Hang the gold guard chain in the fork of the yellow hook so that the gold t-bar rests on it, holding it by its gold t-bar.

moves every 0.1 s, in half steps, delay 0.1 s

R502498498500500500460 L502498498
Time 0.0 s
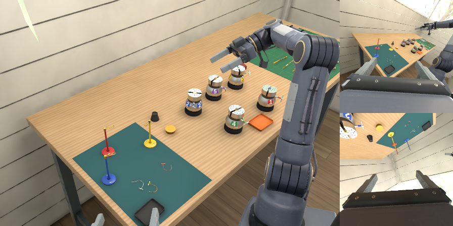C539 R542645494414543471520475405110e597600435 L482651347507527596597477499110e546599273

R498502492502498500460
R492506484506494500460
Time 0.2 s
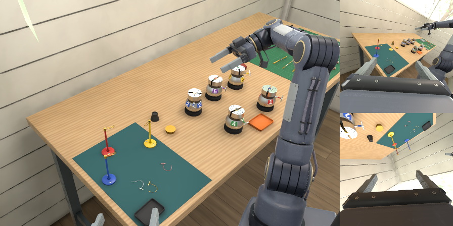C539 R542646494415543471520476405110e597600435 L482651347507528596597477499110e546599273

R481514470512486502500
R471522453518480502500
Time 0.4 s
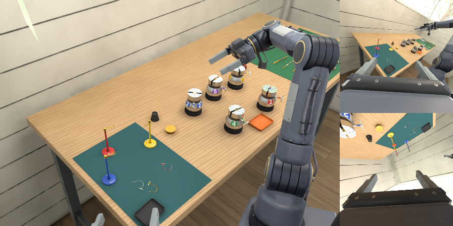C539 R540647491416544469525480405099e596599434 L482651347507528596597477499110e546599273

R465528443522476503460
R462532439524474503460
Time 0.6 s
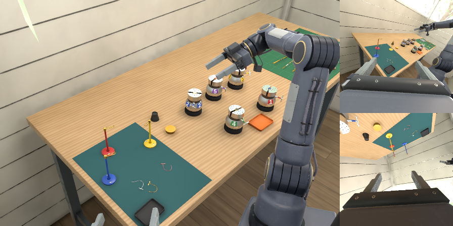C539 R536651484418545465534488407070e595598432 L482651347507528596597477499110e546599273

R463532441524474503461
R463530443526472501500
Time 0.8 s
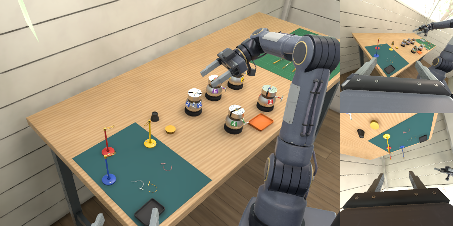C539 R531655477422549460545499411057e595598430 L482651347507528596597477499110e546599273

R465530445526474501500
R465530445524474503500
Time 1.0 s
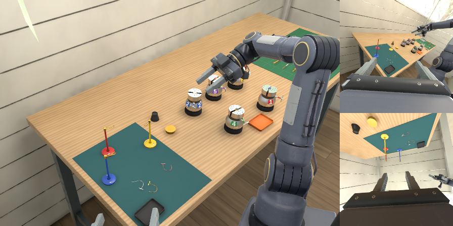C539 R528658472425552458552506415036e594597428 L482651347507528596597477499110e546599273

R467530447524474503500
R469530451524472503500
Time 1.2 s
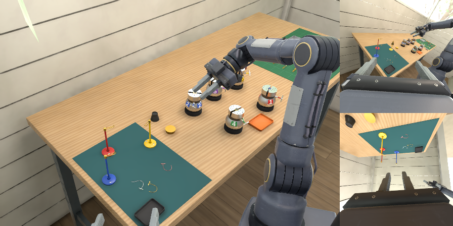C539 R524661466429554456560514421031e594597427 L482651347507528596597477499110e546599273

R469530451524472503500
R471530453524474503500
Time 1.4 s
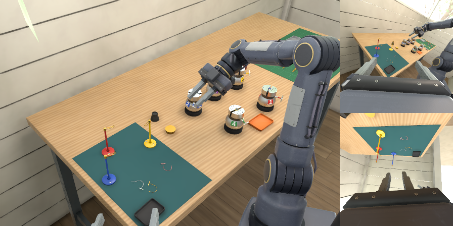C539 R519666460434559453569523432031e594597427 L482651347507528596597477499110e546599273

R471530453526474503500
R471528453526474503500
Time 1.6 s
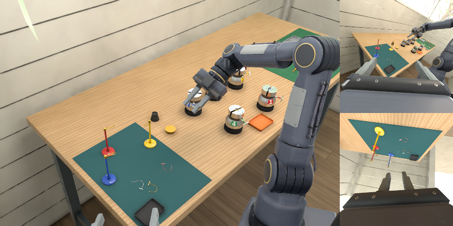C539 R517668456437562452574529439031e594596427 L482651347507528596597477499110e546599273

R471528455524474503500
R473528459524474503500
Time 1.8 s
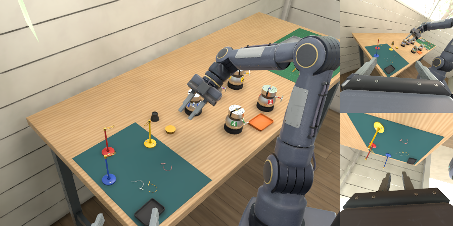C539 R513672451441565452579535450031e594597428 L482651346507528596597477499110e546599273

R475528461526474503500
R477528461526474503500
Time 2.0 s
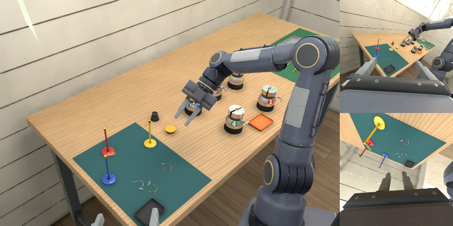C539 R510676446446570453584541465031e594597429 L482651347507528596597477499110e546599273

R477528463524474503500
R477528465524472503500
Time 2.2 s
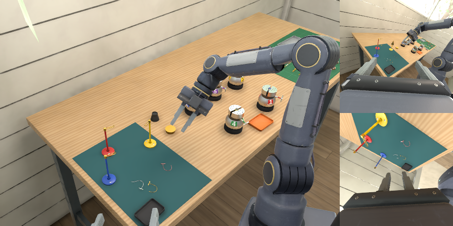C539 R508678443449573454586543474031e594598430 L482651346507528596597477499110e546599273

R479526467524472503500
R479526467526474503500
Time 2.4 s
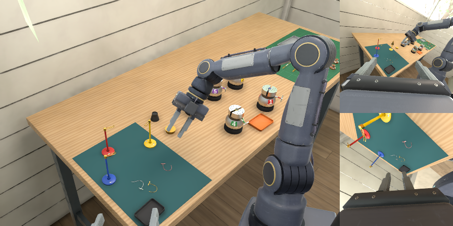C539 R505681439454577456588546488031e593599433 L482651347507528596597477499110e546599273

R481526468526474503500
R481528470524474501500
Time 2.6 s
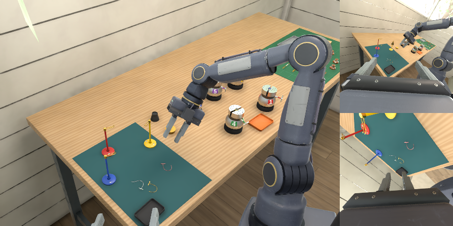C539 R503685436457581459588548501031e592599435 L482651346507528596597477499110e546599273

R483526474524474501500e489516532
R483526476526474503500
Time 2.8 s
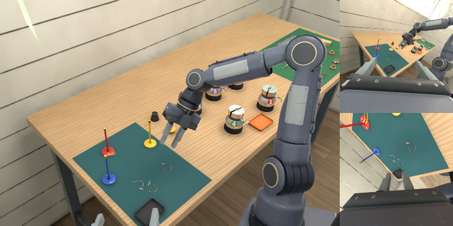C539 R500688433461584462587547515031e590601438 L482651346507528596597477499110e546599273

R485526478524474505500
R485524476524474505500
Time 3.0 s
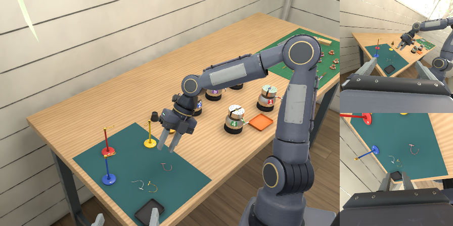C539 R498691430463587466584546528031e589603441 L482651346507528596597477499110e546599273

R485524478526474503500
R487524480526472503500
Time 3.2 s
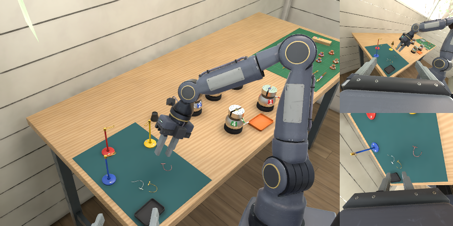C539 R497694428465589471580544540031e586604443 L482651346507528596597477499110e546599273

R488526482524474503500
R488526484524474503500
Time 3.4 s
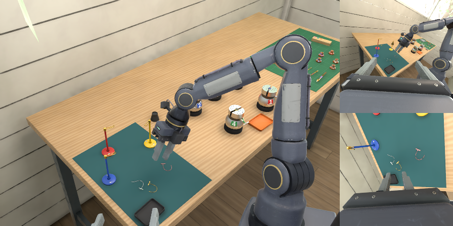C539 R495697426467591476575541552031e583605444 L482651346507528596597477499110e546599273

R488524486524474503500
R490524486526472503500
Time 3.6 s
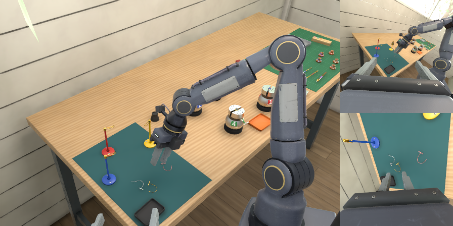C539 R494700424468593481569536563031e579606445 L482651346507528596597477499110e546599273

R492524488526472503500
R492524488524474503500
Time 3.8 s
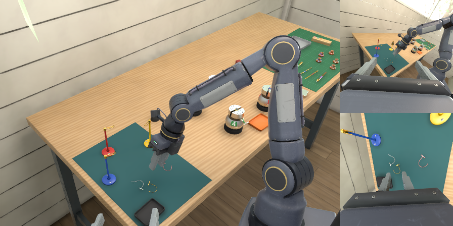C539 R492702423469594487561530573031e576606445 L482651346507528596597477499110e546599273

R492522490524474503500
R494522492526474503500
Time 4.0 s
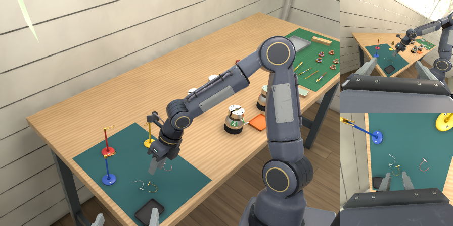C539 R491705422469595492553524581031e573607445 L482651346507528596597477499110e546599273

R496524494526474503500
R496524496524474503500
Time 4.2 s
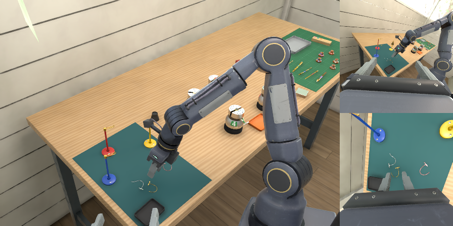C539 R491708421469595499544516588031e569608445 L482651346507528596597477499110e546599273

R496518498520476503500
R500516498518480502500
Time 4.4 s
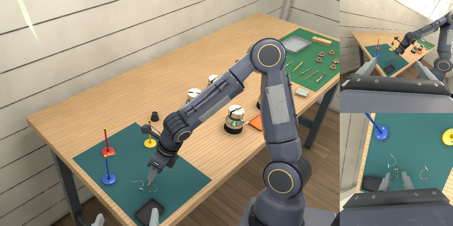C539 R490711421468595504534508594031e567608444 L482651346507528596597477499110e546599273

R500512500514486502500
R500506500508492500500
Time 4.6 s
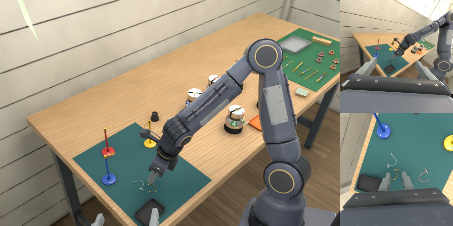C539 R490712421467594506530504595031e565608444 L482651346507527596597477499110e546599273

R502502500504496500500
hold
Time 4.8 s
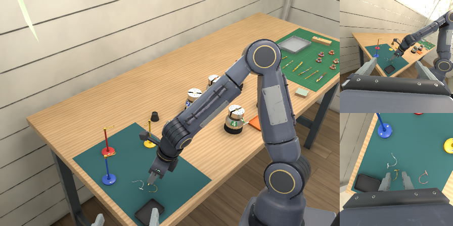C539 R490712421467594507529503596031e565608444 L482651346507527596597477499110e546599273

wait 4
R504498500
hold
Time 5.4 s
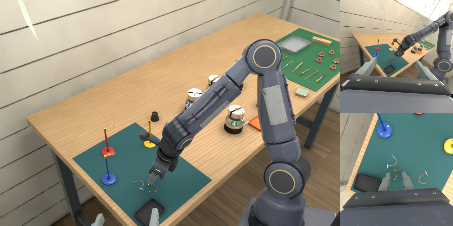C539 R490712421467594507529503596031e565608444 L482651346507527596597477499110e546599273

hold
R502498498
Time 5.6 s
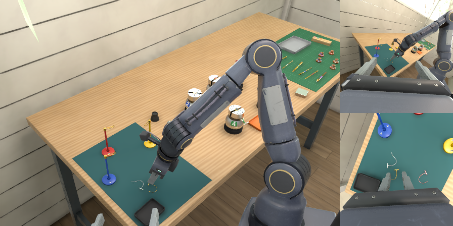C539 R490712421467594507529503596031e565608444 L482651346507527596597477499110e546599273

hold
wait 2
R500502500498500492500
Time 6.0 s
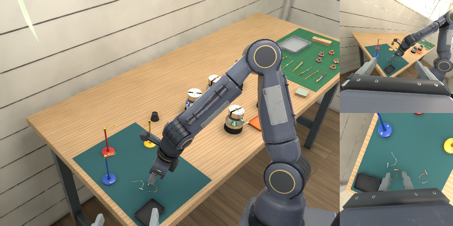C539 R490712421467594507529503596031e565608443 L482651346508527596597477499110e546599273

R496508502496500484500
R492516504495502474500
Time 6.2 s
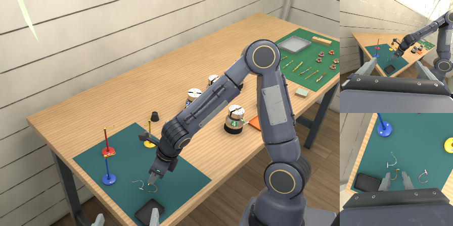C539 R490713421472596506529502596031e563610445 L482651346507527596597477499110e546599273

R490520504493500468500e447544529
R490524502493500470500
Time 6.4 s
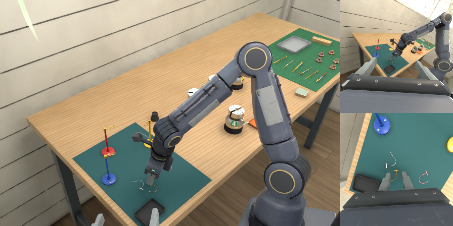C539 R488715421484599504529501596031e557614448 L482651346507527596597477499110e546599273

R494526502493502472500
R498522500494500482500
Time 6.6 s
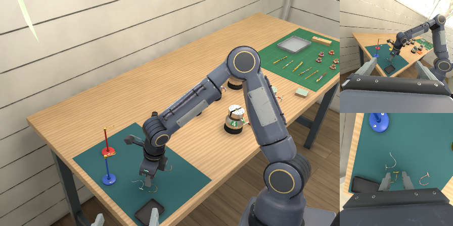C539 R487718422495600501530500595031e551619449 L482651347507528596597477499110e546599273

R498518500498500490500
R500510500500500496500
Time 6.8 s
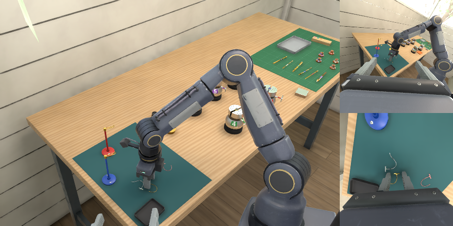C539 R487720422499600500530500596031e549621450 L482651346507528596597477499110e546599273

R502506500
hold
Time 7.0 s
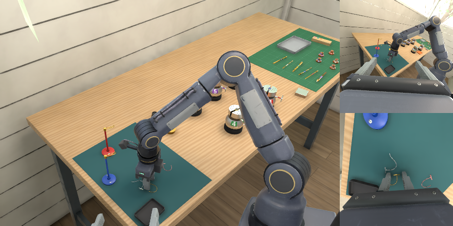C539 R487721421500600500529500596031e548622450 L482651346507527596597477499110e546599273

L502500500
R502500502500500500496
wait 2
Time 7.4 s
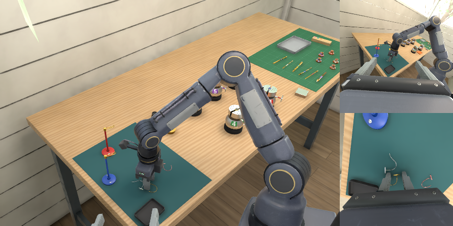C539 R487721422500600500529500596031e548622450 L482651346507527596597477499110e546599273

R500500500500500500496
hold
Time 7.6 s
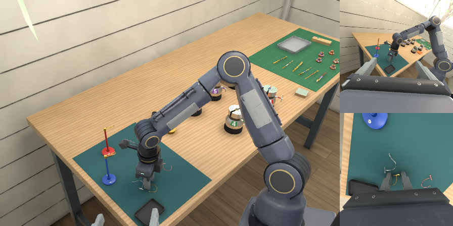C539 R487721422500600500529500596024e548622450 L482651346507527596597477499110e546599273

R502500498500500500496
hold
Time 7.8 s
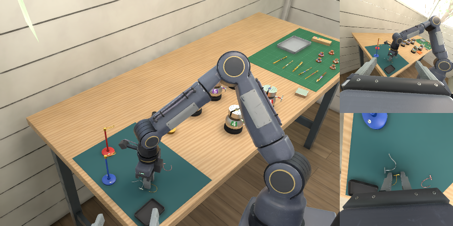C539 R487721422500600500529500596020e548622450 L482651346508527596597477499110e546599273

R502500500500500500496
hold
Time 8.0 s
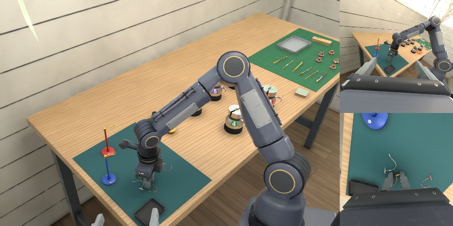C539 R487721422500600500529500596018e548622450 L482651346508527596597477499110e546599273

R502500500500500500496
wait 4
R502494500502498502500
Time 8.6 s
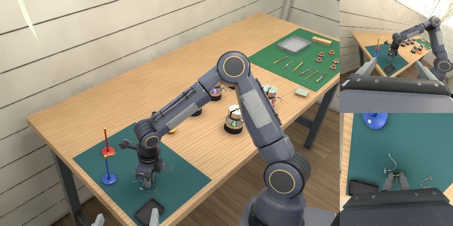C539 R487721422500600500529500596017e548622450 L482651346507527596597477499110e546599273

R502486500504494504500
R500468500508484510500
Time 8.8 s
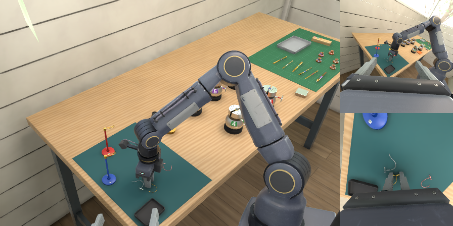C539 R487719422498600502526499597017e549621449 L482651347508527596597477499110e546599273

R500452500510476512500
R500444504512472514500
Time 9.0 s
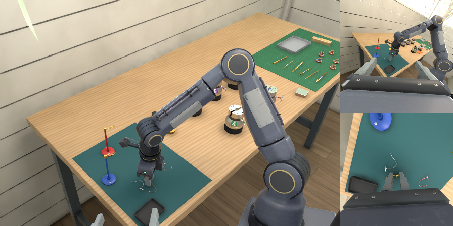C539 R487715422494600505519497598017e552617448 L482651346508527596597477499110e546599273

R500442508514468514500
R498444512512466510500
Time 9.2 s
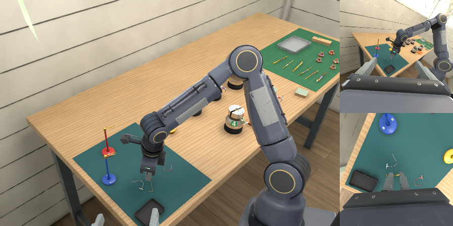C539 R487707423486599509504491600017e557614447 L482651346508527596597477499110e546599273

R496448516510466508500e536484501
R493452524510466508500e534490505
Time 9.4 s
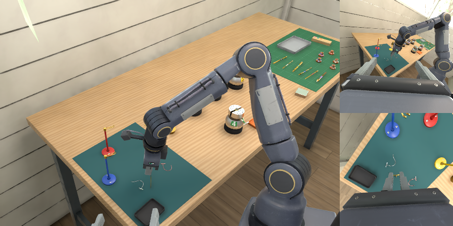C539 R486703425483598510495489599017e561612447 L482651346508527596597477499110e546599273

R493456528510464506500
R491460532508464502500
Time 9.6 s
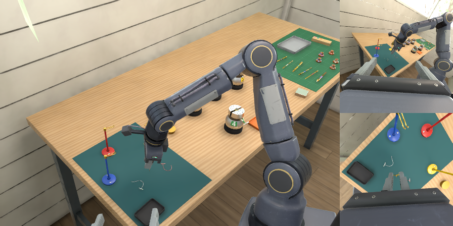C539 R485698428479597511482485597017e565611447 L482651346508527596597477499110e546599273

R489466536508464498500
R489470542506462496500
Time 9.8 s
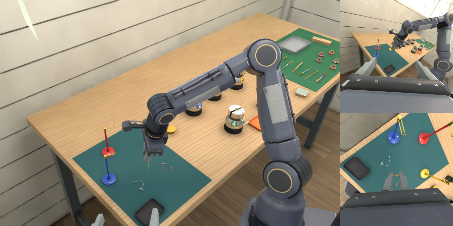C539 R483694432478597511465482592017e566610448 L482651346508527596597477499110e546599273

R489474544506462496500
R489480548506464492500
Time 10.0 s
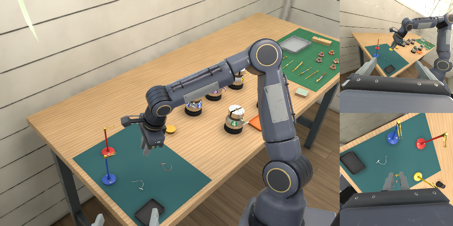C539 R482692436478597510455481587017e568611449 L482651346507527596597477499110e546599273

R489484546504466490500
R489488548504464488500
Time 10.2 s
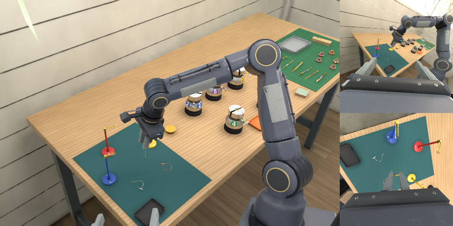C539 R481690441481598509443482580017e567613451 L482651346507527596597477499110e546599273

R491490546504464486500
R493494544504466484500
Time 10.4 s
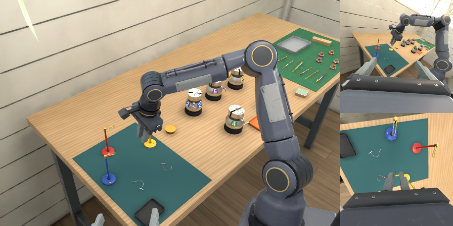C539 R479689448486599507429485569017e564616453 L482651347507528596597477499110e546599273

R495494542504468482500
R499496536505468480500
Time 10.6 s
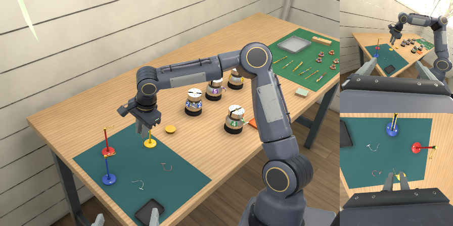C539 R479689451491599507423488562017e561618455 L482651347507528596597477499110e546599273

R501498532505470480500e468530513
R503498524504474482500
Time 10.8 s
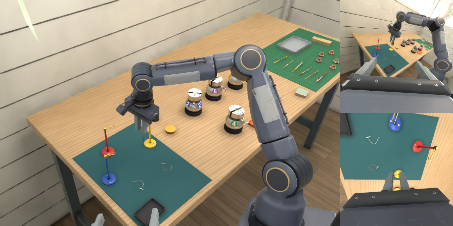C539 R479688455497600508415493553017e558621456 L482651347507528596597477499110e546599273

R506498518502480484500
R504498508502486490500
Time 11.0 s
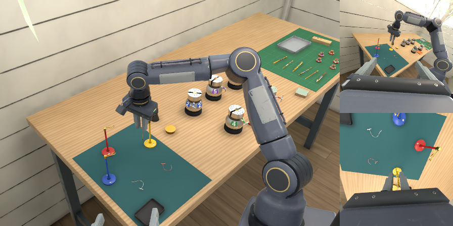C539 R479688457504600509411499545017e555623456 L482651347507528596597477499110e546599273

R502498504502494496500
hold
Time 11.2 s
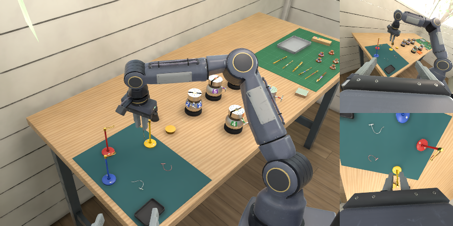C539 R479688458504599510410500543017e555624456 L482651347507528596597477499110e546599273

hold
hold
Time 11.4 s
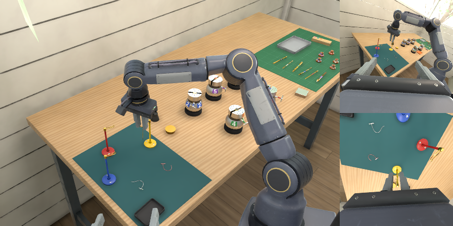C539 R479688458504599510410500543017e555624456 L482651347507528596597477499110e546599273

hold
hold
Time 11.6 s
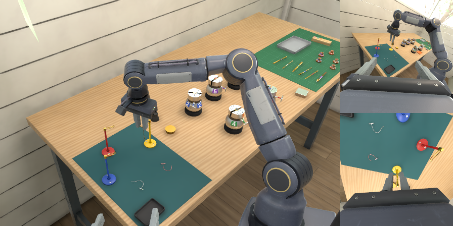C539 R479688458504599510410500543017e555624456 L482651347507528596597477499110e546599273

hold
hold
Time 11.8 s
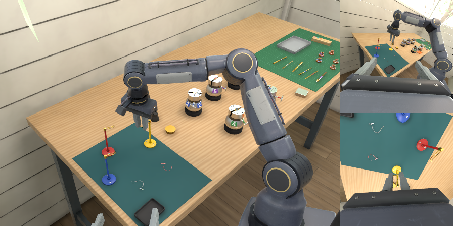C539 R479688458504599510410500543017e555624456 L482651347507528596597477499110e546599273

hold
hold
